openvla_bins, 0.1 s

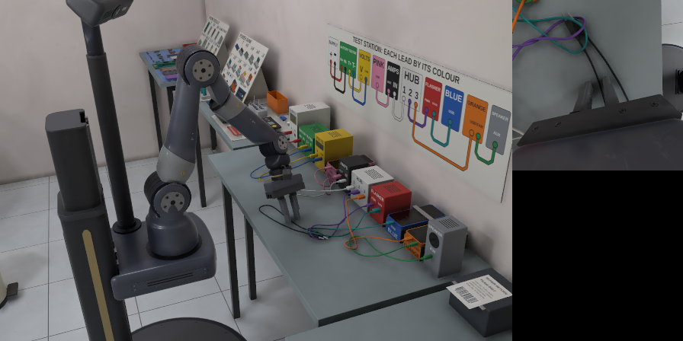R 108 139 1558, 25 96 8, -87 26 -43, 22. Base. Camera 1638, -4 -89 -45

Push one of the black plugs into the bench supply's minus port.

128 123 125 128 128 128 51 128 128 128
